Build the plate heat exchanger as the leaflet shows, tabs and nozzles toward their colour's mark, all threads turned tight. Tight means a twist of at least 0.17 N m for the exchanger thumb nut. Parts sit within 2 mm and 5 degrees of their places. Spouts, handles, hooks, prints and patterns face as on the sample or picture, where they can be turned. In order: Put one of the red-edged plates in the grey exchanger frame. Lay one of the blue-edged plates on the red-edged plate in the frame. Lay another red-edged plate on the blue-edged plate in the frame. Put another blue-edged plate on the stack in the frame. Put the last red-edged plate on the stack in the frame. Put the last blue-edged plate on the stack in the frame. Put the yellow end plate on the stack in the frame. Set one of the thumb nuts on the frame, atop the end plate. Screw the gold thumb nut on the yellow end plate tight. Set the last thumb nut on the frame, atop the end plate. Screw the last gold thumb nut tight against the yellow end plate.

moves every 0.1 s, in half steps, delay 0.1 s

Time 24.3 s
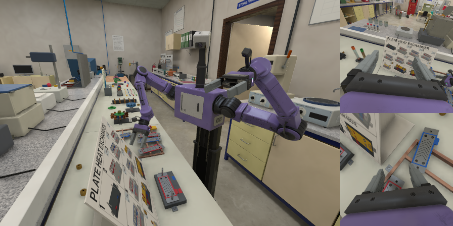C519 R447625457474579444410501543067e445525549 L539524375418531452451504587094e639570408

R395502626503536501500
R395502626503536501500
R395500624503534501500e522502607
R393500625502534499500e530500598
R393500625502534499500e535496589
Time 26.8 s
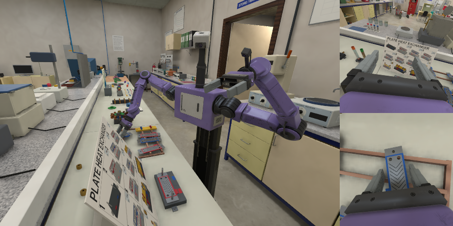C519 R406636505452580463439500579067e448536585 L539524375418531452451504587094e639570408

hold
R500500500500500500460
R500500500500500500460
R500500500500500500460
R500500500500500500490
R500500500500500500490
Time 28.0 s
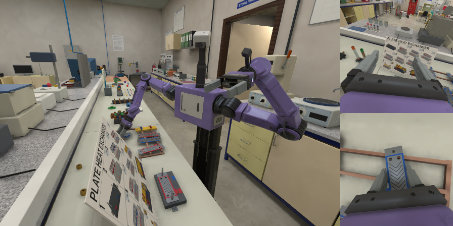C519 R406637505452580463439500579051e449544591 L539524375418531452451504587094e639570408

Re523602551
Re523596545
Re524576530
hold
hold
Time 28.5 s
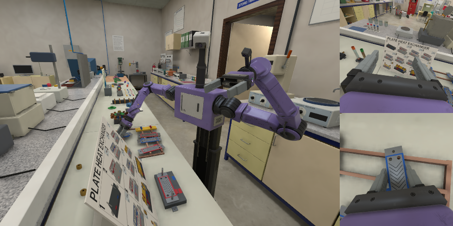C519 R406636505452580463439500579051e453563601 L539524375418531452451504587094e639570408

R500494500e507522506
R502476499e516536515
R503452497e520538520
R515422488500494500500e522536520
R531406474500486500500e510512511
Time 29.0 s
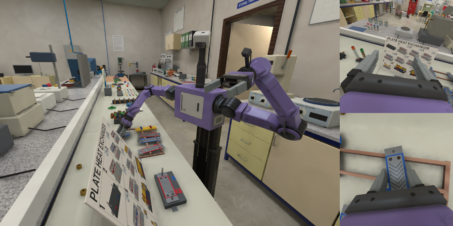C519 R406633505452580463439500579051e456569603 L539524375418531452451504587094e639570408

R557414447500474500500
R583436425500464500500
R602466407500454500500
R612486399500450500500
R617500395499448498500
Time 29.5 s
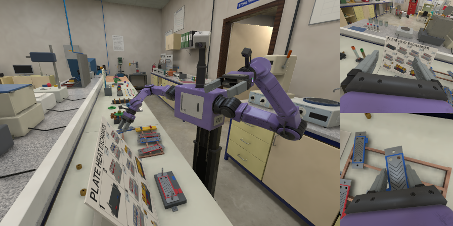C519 R419620493460580455425499566051e451559599 L539524375418531452451504587094e639570408

R621506394499448498500
R622508393499448498500
R622506391499448498500
R617506389499450498500
R613504386499452498500
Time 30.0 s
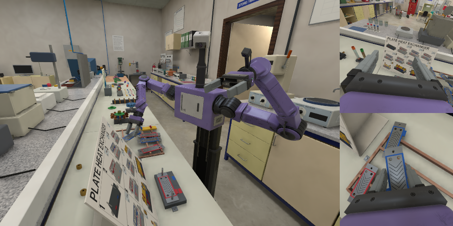C519 R441620473477580445407499538051e442541577 L539524375418531452451504587094e639570408

R610504383497456499500
R607502379497458499500
R604500378497460499500
R599498376499464498500
R594496374499466498500
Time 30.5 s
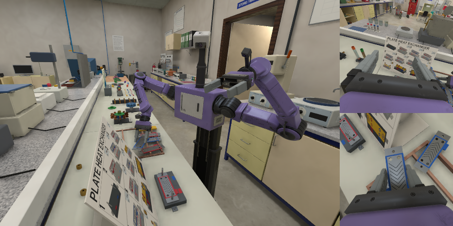C519 R459621454492580441401499513051e439536555 L539524375418531452451504587094e639570408

R589496371499468498500
R584494369497470499500
R580494366497474499500
R578492365497476499500
R576492365497478499500
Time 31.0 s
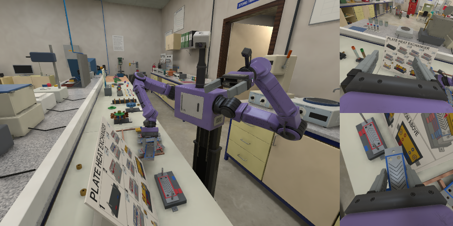C519 R477620427506580441400500490051e445536524 L539524375418531452451504587094e639570408

R573492364498478501500
R573492364498478501500
R573492364498476501500
R570492367497478499500
R566498378497480499500
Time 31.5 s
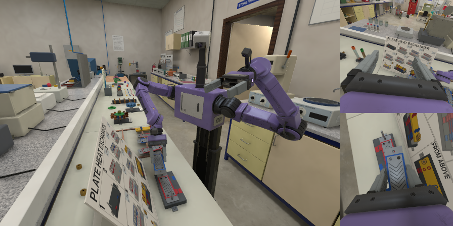C519 R492619402515580442403500475051e456544503 L539524375418531452451504587094e639570408

R556506396497482499500
R539520426
R520528456
R507526478
hold
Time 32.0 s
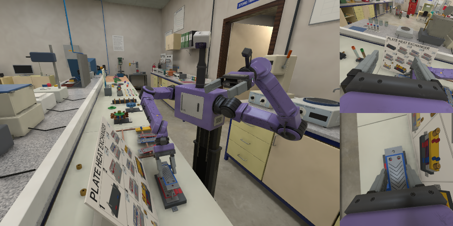C519 R501622385521580444406501466051e465555493 L539524375418531452451504587094e639570408

hold
hold
hold
R497502499
R496504500500502500500
R496510501
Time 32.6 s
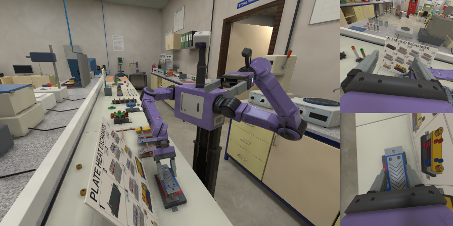C519 R501623385520580443406500466051e465556493 L539524375418531452451504587094e639570408

R498516501
R500522500
R500522500
R500520500
R500516500
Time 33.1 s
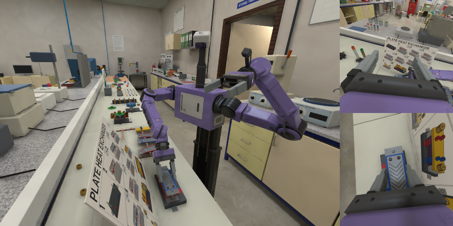C519 R501627385520580443406500467051e465558492 L539524375418531452451504587094e639570408

R501514502
R501512502
hold
R500506500
hold
